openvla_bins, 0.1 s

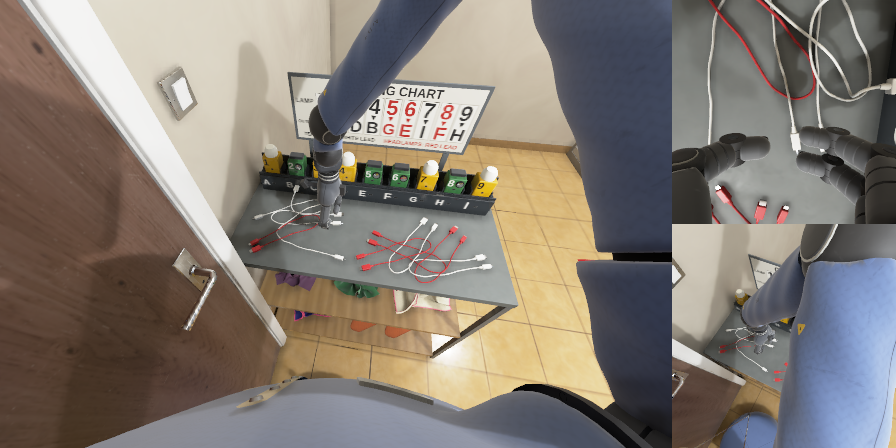R -21 -23 851, 0 62 78, 25 -76 60, 28, tips 0 -26 159, 15 25 160, -15 24 160. Base. Camera 710, 0 -62 -79

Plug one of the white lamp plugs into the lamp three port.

130 130 135 129 119 117 47 128 128 128 128 128 128 128 128 128 128 128 128
